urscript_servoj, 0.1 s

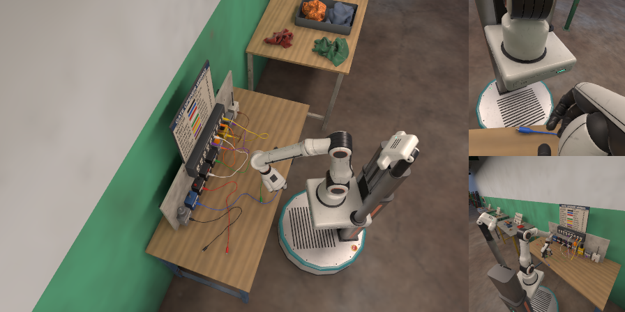R joints 11 4 121 -148 -93 73, 371 -90 104, -2 -38 -92, -60 74 -29, 14, tips 24 42 154, 25 91 156, 9 62 105, -14 57 94, -30 55 84. Torso joints 466. Base. Camera 560 721 1819, 2 -50 -87, -100 5 -5
servoj([0.1903, 0.0742, 2.1189, -2.5861, -1.6260, 1.2807])
rq_move(230)
set_thumb([0.024, 0.042, 0.154])
set_index([0.025, 0.091, 0.156])
set_middle([0.009, 0.062, 0.105])
set_ring([-0.014, 0.057, 0.094])
set_little([-0.030, 0.055, 0.084])
set_torso([0.466])
set_base([0.000, 0.000, 0.0000])

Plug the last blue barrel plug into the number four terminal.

servoj([0.0861, 0.2148, 2.0904, -2.6379, -1.7120, 1.2816])
rq_move(229)
set_base([0.000, 0.000, -0.0001])
